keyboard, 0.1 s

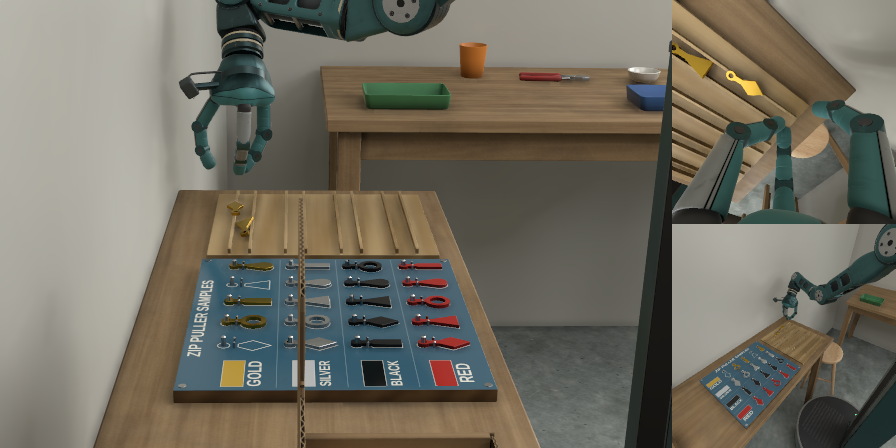R -135 439 1533, -5 100 -1, -18 0 98, 25, tips 0 -8 152, 40 23 153, -8 5 152. Base. Camera 1302, 1 33 95, 100 -2 0

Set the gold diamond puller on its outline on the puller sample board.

> d5 f4 s20 e2 l1 x2
